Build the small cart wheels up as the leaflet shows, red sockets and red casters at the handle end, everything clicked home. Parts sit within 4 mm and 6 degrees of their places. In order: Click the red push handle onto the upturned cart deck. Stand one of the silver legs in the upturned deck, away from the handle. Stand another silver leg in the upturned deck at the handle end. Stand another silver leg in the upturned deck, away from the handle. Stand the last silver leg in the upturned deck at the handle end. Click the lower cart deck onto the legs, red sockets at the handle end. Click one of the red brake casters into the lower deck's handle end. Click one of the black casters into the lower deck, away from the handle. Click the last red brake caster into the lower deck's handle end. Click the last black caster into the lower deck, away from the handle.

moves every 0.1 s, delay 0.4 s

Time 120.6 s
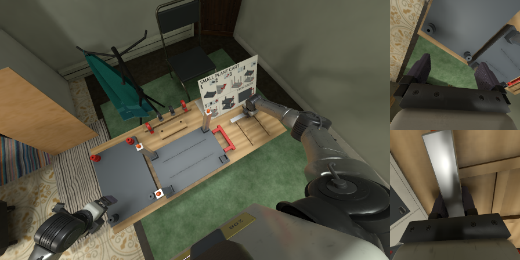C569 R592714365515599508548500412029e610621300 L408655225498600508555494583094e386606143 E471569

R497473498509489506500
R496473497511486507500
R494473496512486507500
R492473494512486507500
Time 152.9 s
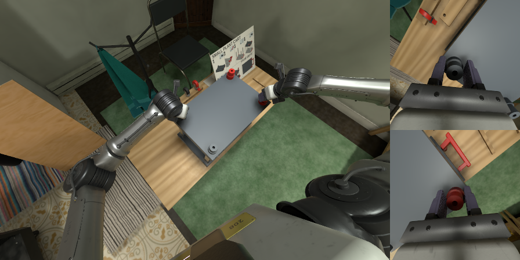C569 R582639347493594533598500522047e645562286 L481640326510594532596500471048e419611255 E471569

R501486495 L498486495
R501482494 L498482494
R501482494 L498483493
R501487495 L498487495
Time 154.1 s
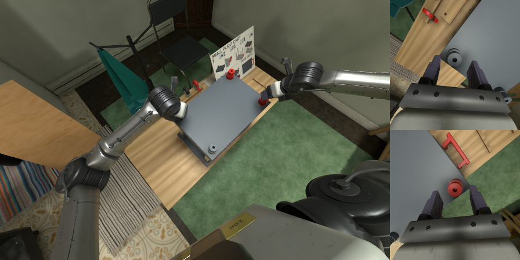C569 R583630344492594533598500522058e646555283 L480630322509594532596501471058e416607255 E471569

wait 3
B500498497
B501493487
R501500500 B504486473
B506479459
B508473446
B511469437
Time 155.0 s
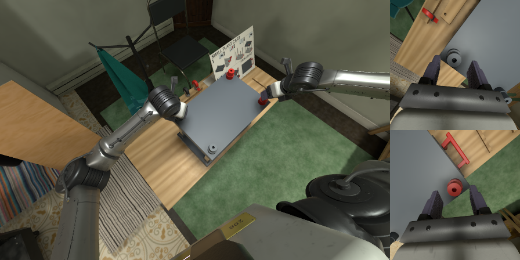C569 R582630344492594533598500522058e647555283 L480631322509594532596501471058e417607255 E471569

R501500500 B513466430
B515465426
B518466425
B519468428
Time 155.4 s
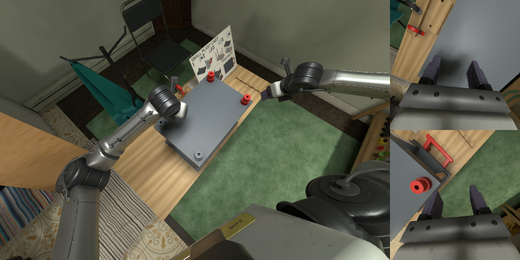C569 R583630344492594533598500522058e646555283 L480631322509594532596501471058e416607255 E471569

B519471434
B518476442
B515481452
B511486464
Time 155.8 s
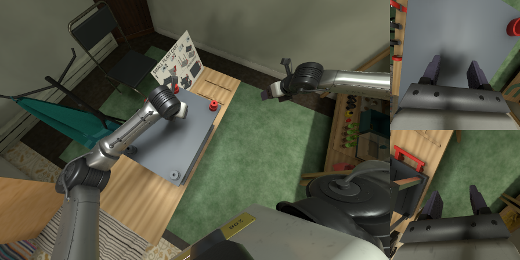C569 R583630344492594533598500522058e647555282 L480631323509594532596501471058e417607255 E471569

B507492479
hold
hold
hold
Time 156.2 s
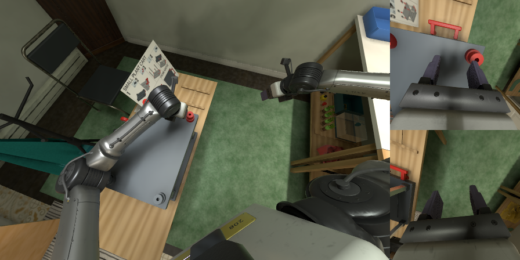C569 R583629344492594533598500522058e646555282 L480631323509594532596501471058e416607255 E471569

hold
hold
hold
hold
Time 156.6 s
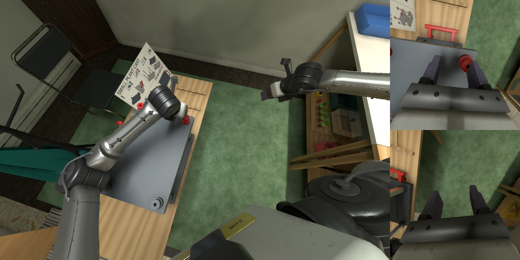C569 R583630344492594533598500522058e646555283 L480631322509594532596501471058e416607255 E471569

hold
Le498496501
Le491482504
Le486468507
Le486462508
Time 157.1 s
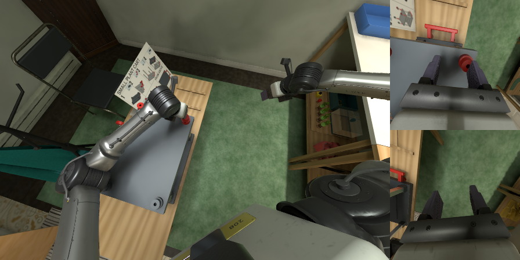C569 R583630344492594533598500522058e646555283 L480631322509594532596501471058e416607255 E471569

Le490462508
Le491459507
Le494458507
Le498459507
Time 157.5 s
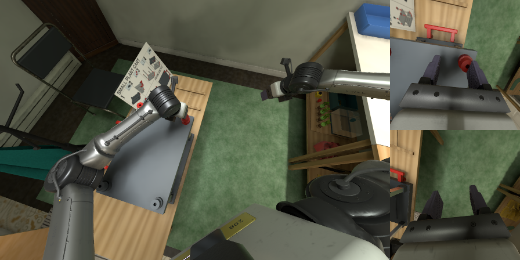C569 R583630344492594533598500522058e646555282 L480631323509594533596501471058e412596257 E471569

Le500459506
Le505459507
Re499499501 Le506463505
L501499500
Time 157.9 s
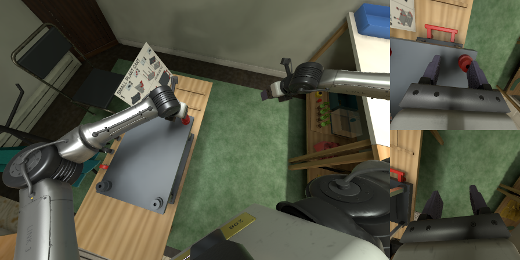C569 R583630344492594533598500522058e646555283 L480631322509594533596501471058e409579261 E471569

hold
hold
hold
R495487497499503498500 L493487497500496500500
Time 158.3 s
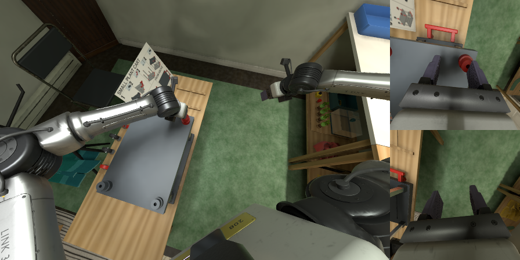C569 R583630344492594533598500522058e646555283 L480631323509594533596501471058e411565263 E471569

R489473493499506497500 L484473493500491500500e488479491
R483463491500507497500 L472467488500487500500
R482459490500508497500 L463471482500486500500
R481456489501508498500 L456477478500485500500
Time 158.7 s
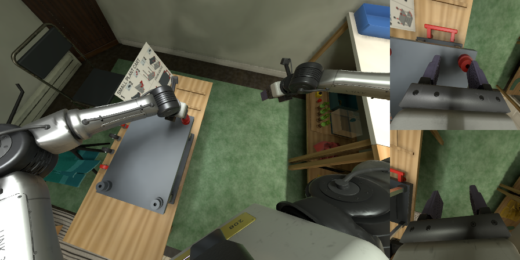C569 R583629344493594533598500521058e646555283 L480630322509594532596501471058e410564262 E471569

R480456489503508499500 L453483477500485501500
R480456490504507501500 L452489477499485501500
R481458491505506503500 L451495476499485500500e470494465
R484466493505505503500 L450500476500485500500e471497463
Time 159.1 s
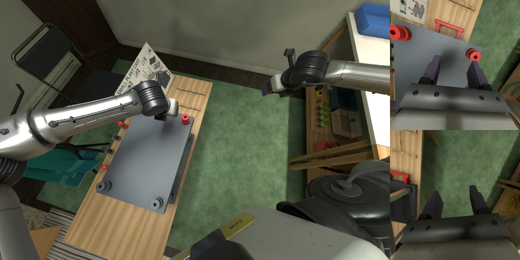C569 R576613340501594533599495511058e646558285 L467617316503594534599500490058e399555252 E471569

R487476495504503503500 L450505476500485501500e474500463
R492486498502501502500 L451509476499485501500e476504463
R497493499501501501500 L452513476499485500500e478506463
R499497500 L453517477500485500500
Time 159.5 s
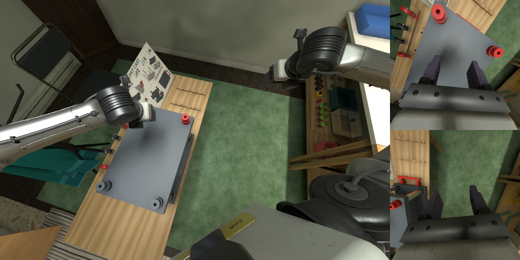C569 R568595335502592539600497501058e642565291 L446614306495594533599501512058e386552237 E471569

L454521477500485500500
L456524478500485501500
L457527479500485501500
L459531480499485500500
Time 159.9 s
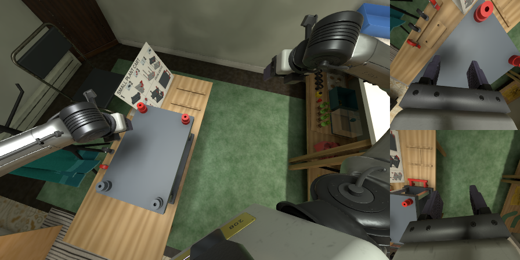C569 R565589334501591542600500498058e641568293 L425618296488594531594501534058e376554221 E471569

L461534481499485500500
L463536483500485501500
L466539484500485501500e497516487
L468542485500485500500e498516490
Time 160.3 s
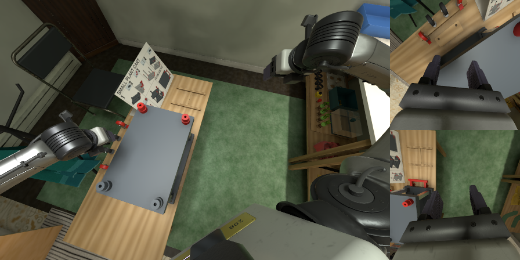C569 R565589334501591542600500498058e640569293 L406628286480594527584502554058e371562208 E471569

L470543486500485500500
L474546488500485501500
R500500500 L477548490500485501500
L480549492500485500500
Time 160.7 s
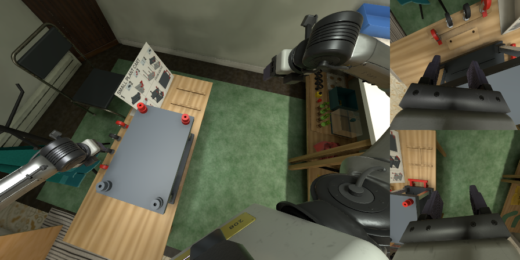C569 R565589334501591542600500498058e640569294 L391645279475594522570502572058e369569202 E471569

L482549493500485500500
L485550494500485501500e508526514
L488548497500486501500e510526517
L490539499501489500500e509522514
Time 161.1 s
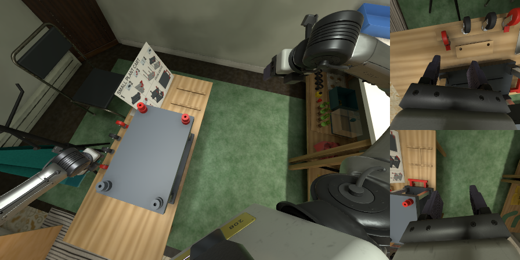C569 R565589334501591542600500498058e640569294 L380665274470594515552503585058e370579202 E471569

L493528500501492500500
L495516500500495500500
L498508500
hold
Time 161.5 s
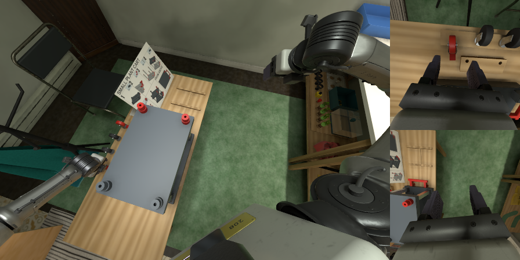C569 R565589334501591542600500498058e640569294 L373686272467594508532503595058e374590208 E471569

L500501500
hold
hold
hold
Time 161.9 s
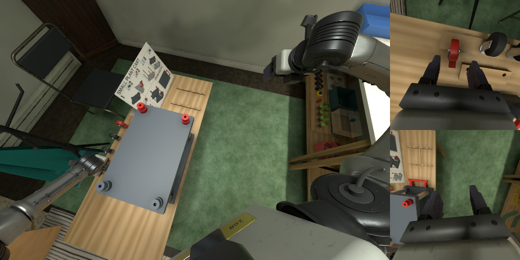C569 R565589334501591542600500498058e640569294 L372692272467594507527503596058e375593210 E471569

hold
L499499499
R499500499
hold
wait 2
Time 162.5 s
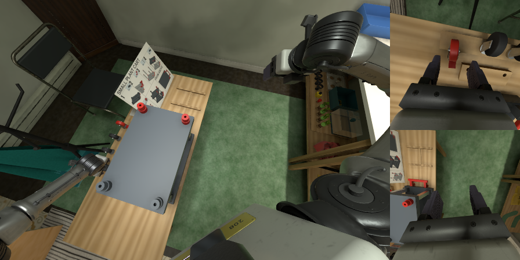C569 R565589334501591542600500498058e640569294 L372692272467594507527503596058e375593210 E471569

L498508500500496503500
L496516500499493505500
L494523500499494505500
L491524501500497503500
L490524500
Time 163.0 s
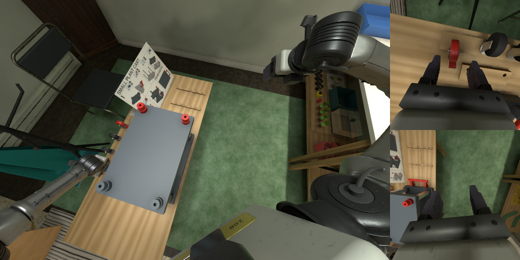C569 R565589334501591542600500498058e640569294 L371692272466594507526503596058e376594211 E471569

L491520500
L494515501500500500500
L496509501500500500460
L498505501500500500460
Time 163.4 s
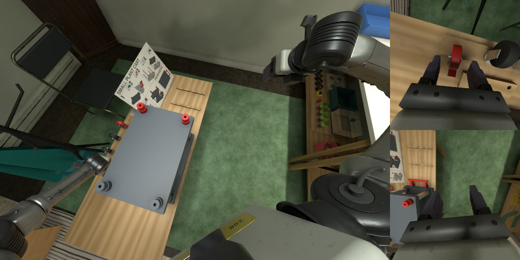C569 R565589334501591542600500498058e640569294 L368702272461592503519505598058e380601215 E471569

L499503500500500500460
hold
L500500500500500500460
L500499500500500500460
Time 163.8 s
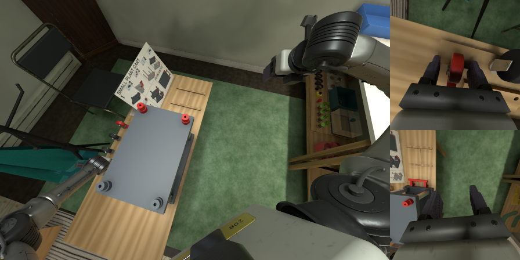C569 R565589334501591542600500498058e640569294 L366708272461592503519505598058e382605216 E471569

L500499500500500500463
hold
hold
hold
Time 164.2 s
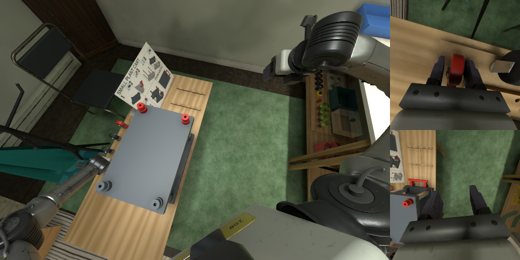C569 R565589334501591542600500498058e640569294 L366708272461592503519505598033e382605216 E471569

L499492500
L500484500
L499475501500501500500
L501469502501503500500
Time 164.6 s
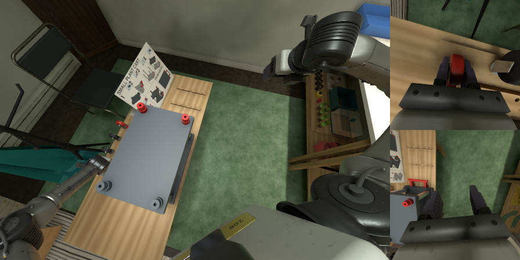C569 R565589334501591542600500498058e640569294 L366708272461592503519505598026e382605216 E471569

L506461507502509501500e486471489
L511455513503516502500
L517454519504518502500
L521456522504518502500
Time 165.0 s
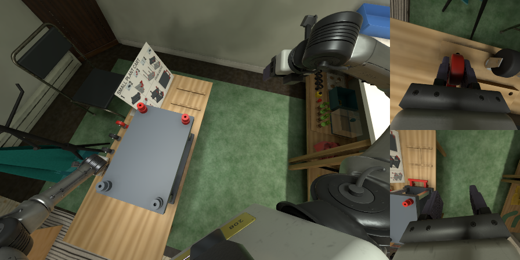C569 R565589334501591542600500498058e640569294 L366698273461592504521504598026e378598213 E471569

L524458523504518502500
L525459525504519501500
L526461526504519501500
L527462527504518502500e500481509
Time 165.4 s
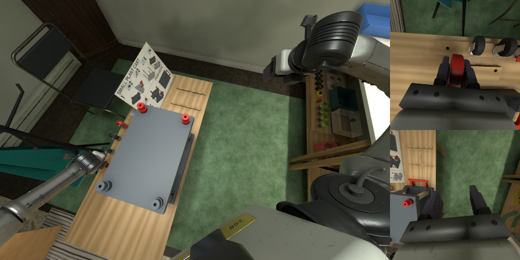C569 R565589334501591542600500498058e640569294 L373679280461590519544500590026e373587210 E471569

L528463527504518502500e501480511
L528463527505519502500
L528463527505519501500
R500500500 L529463528504518501500
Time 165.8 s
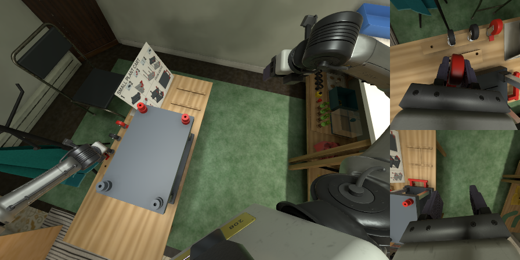C569 R565589334501591542600500498058e640569294 L384662291466587534567497574026e372578211 E471569

L530464528504518502500
L530465528504518502500
L531465528504518502500
L531465529504519502500
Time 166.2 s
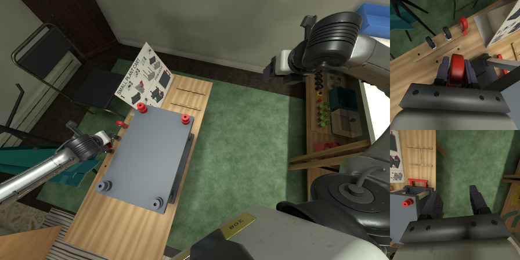C569 R565589334501591542600500498058e640569294 L396646302476584548585494553026e373571216 E471569

L531465529504519501500e510479519
L532466528504518501500e511479519
L533468529505518502500e514480522
L533470529505519502500
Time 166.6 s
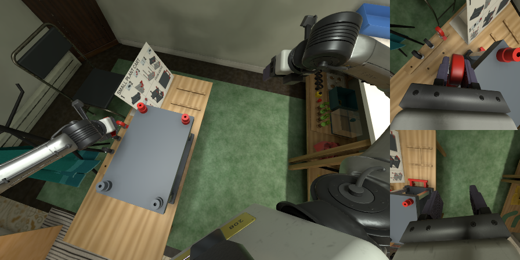C569 R565589334501591542600500498058e640569294 L409632314487580558596495527026e376563223 E471569

L535472530504519502500
L535478531504518502500
L529497526504516501500
L521514518504514501500
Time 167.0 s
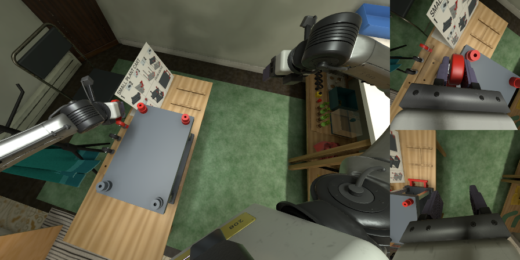C569 R565589334501591542600500498058e640569294 L423618327503576565600497500026e382554232 E471569

L511519508502508501500
L504514502
L499507500
L499504500
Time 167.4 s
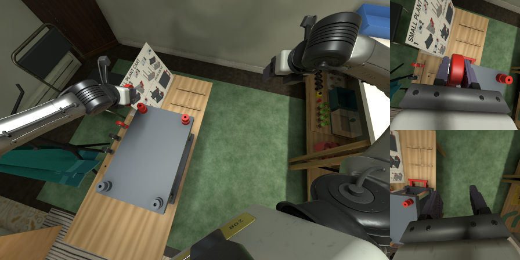C569 R565589334501591542600500498058e640569294 L436616338517573566597500475026e388554241 E471569

L499502500
hold
hold
hold
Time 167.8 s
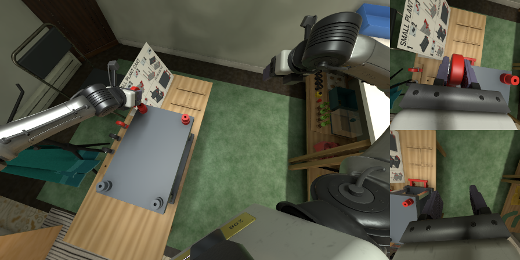C569 R565589334501591542600500498058e640569294 L437620338518573566596500473026e389556243 E471569

L514496496496500501500
L528492491491500502500
L540488488488500503500
L545488486486501504500
L548488484485501504500
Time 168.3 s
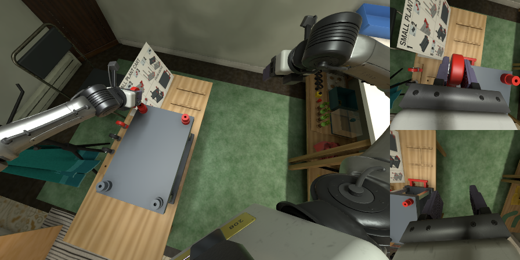C569 R565589334501591542600500498058e640569294 L437620338518573566596500474026e390556243 E471569

L549488484485500504500e533478522
L549489484485500504500e535479521
L548491484485500504500
L548497484485500504500
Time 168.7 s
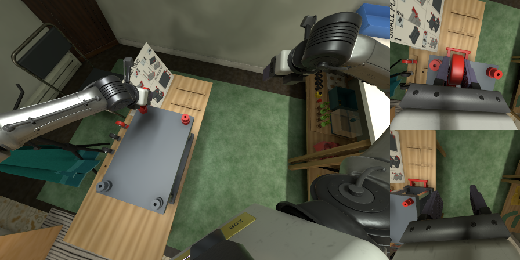C569 R565589334501591542600500498058e640569294 L454615333514585551596500473026e400547252 E471569

L546504485486500504500
L535518488487500503500
L521528492490500502500e522516515
L509525496494500501500e513513509
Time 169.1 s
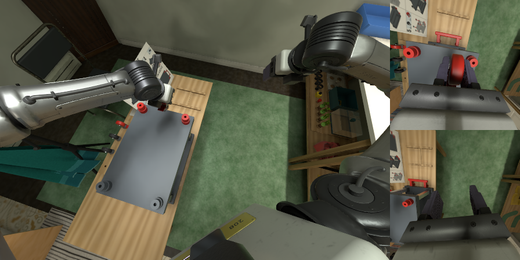C569 R565589334501591542600500498058e640569294 L475611326509595531596500473026e416540261 E471569

L502514499
L499506501
L500503501
hold
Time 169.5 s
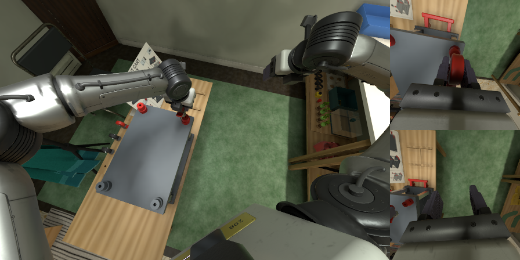C569 R565589334501591542600500498058e640569294 L488619321505599515596500473026e426546268 E471569

L500500500
hold
hold
L500497499496501502500
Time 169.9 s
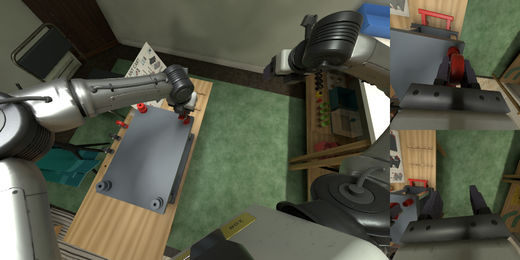C569 R565589334501591542600500498058e640569294 L488622321505599514596499473026e426547268 E471569

L500494498491501503500
L500492498488500504500
L499492497486500504500
L500496497487500504500
L500501498490500503500
